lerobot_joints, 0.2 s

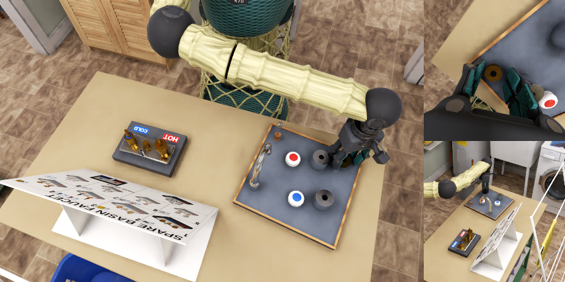R joints 98 -9 80 74 101 81 62, 682 360 44, 0 0 -100, 32 -95 0, 49. Torso joints 603. Camera 1110 117 834, -47 -14 -87, -17 98 -7
{"j1.pos": 98.5, "j2.pos": -8.9, "j3.pos": 79.8, "j4.pos": 73.9, "j5.pos": 101.3, "j6.pos": 81.2, "j7.pos": 62.5, "grip.pos": 44, "t1.pos": 602.7}

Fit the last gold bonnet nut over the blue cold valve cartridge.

{"j1.pos": 98.1, "j2.pos": -9.1, "j3.pos": 79.4, "j4.pos": 73.8, "j5.pos": 101.1, "j6.pos": 81.0, "j7.pos": 62.5, "grip.pos": 40, "t1.pos": 602.7}
